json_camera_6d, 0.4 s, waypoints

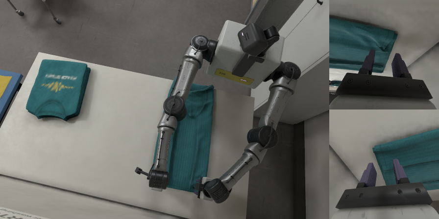R -31 347 1011, -4 34 94, 21 -92 34, 44. L 170 381 1003, -27 27 92, -21 92 -33, 44. Base. Camera 1138, 3 -34 -94
{"right": {"position": [-0.031, 0.347, 1.011], "rotation": [-0.977, -0.212, 0.037, 0.212, -0.918, 0.336], "gripper": 0.044}, "left": {"position": [0.170, 0.381, 1.003], "rotation": [0.941, 0.283, 0.188, -0.210, 0.920, -0.332], "gripper": 0.044}, "base": [0.000, 0.000, 0.000]}

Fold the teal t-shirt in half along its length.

{"right": {"position": [-0.034, 0.351, 1.016], "rotation": [-0.978, -0.207, 0.037, 0.207, -0.917, 0.341], "gripper": 0.048}, "left": {"position": [0.171, 0.386, 1.008], "rotation": [0.944, 0.278, 0.180, -0.205, 0.917, -0.342], "gripper": 0.044}, "base": [0.000, 0.000, 0.000]}
